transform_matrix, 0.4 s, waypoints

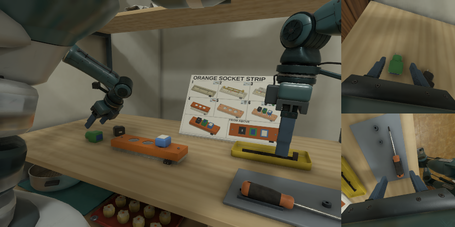R 292 -363 142, 1 6 -100, -97 24 1, 60. L 553 242 78, 15 69 -71, 98 -21 0, 66. Base. Camera -140 -244 281, 95 25 -20, 25 -97 1
right matrix: -0.244 -0.970 0.010 0.292 -0.968 0.244 0.064 -0.363 -0.064 0.006 -0.998 0.142; gripper: 0.060
left matrix: 0.145 0.978 0.147 0.553 0.693 -0.206 0.691 0.242 0.707 0.002 -0.708 0.078; gripper: 0.066
base: 0.000 0.000 0.000

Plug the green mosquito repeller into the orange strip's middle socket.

left matrix: 0.153 0.977 0.150 0.552 0.688 -0.214 0.693 0.243 0.709 -0.003 -0.705 0.031
